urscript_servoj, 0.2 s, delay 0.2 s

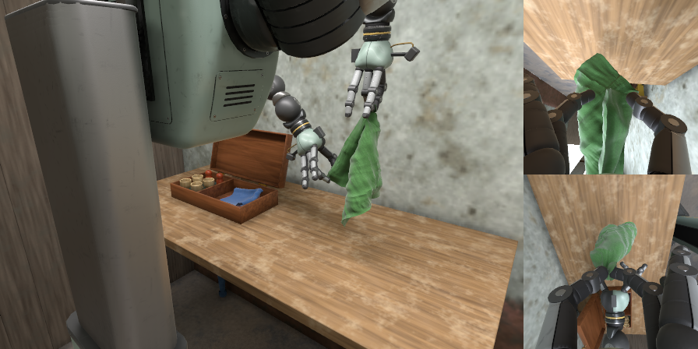R joints 130 31 -117 114 -71 25 -10, 491 -147 417, 6 0 -100, -100 1 -6, 0, tips 0 -12 143, 23 85 142, 0 4 143, -23 77 145. L joints 87 32 -113 102 -28 9 -22, 501 -42 215, 0 -67 -75, 100 -1 0, 41, tips 0 30 144, 23 -99 132, 0 -29 147, -23 -103 129. Torso joints 918. Base. Camera -291 -475 520, 71 63 -32, 66 -75 -2
servoj([2.2676, 0.5391, -2.0477, 1.9898, -1.2353, 0.4339, -0.1670]) # right
rq_move(255) # right
set_thumb([0.000, -0.012, 0.143]) # right
set_index([0.023, 0.085, 0.142]) # right
set_middle([0.000, 0.004, 0.143]) # right
set_ring([-0.023, 0.077, 0.145]) # right
servoj([1.5175, 0.5595, -1.9671, 1.7732, -0.4866, 0.1488, -0.3799]) # left
rq_move(171) # left
set_thumb([0.000, 0.030, 0.144]) # left
set_index([0.023, -0.099, 0.132]) # left
set_middle([0.000, -0.029, 0.147]) # left
set_ring([-0.023, -0.103, 0.129]) # left
set_torso([0.918])
set_base([0.000, 0.000, 0.0000])

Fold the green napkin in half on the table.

set_thumb([0.000, 0.005, 0.135]) # right
set_index([0.023, 0.088, 0.140]) # right
set_middle([0.000, -0.016, 0.131]) # right
servoj([1.5190, 0.5496, -1.9611, 1.7717, -0.4912, 0.1455, -0.3704]) # left
rq_move(187) # left
set_thumb([0.000, 0.027, 0.145]) # left
set_index([0.023, -0.102, 0.129]) # left
set_middle([0.000, -0.023, 0.146]) # left
set_ring([-0.023, -0.102, 0.130]) # left
set_base([0.000, 0.000, -0.0002])
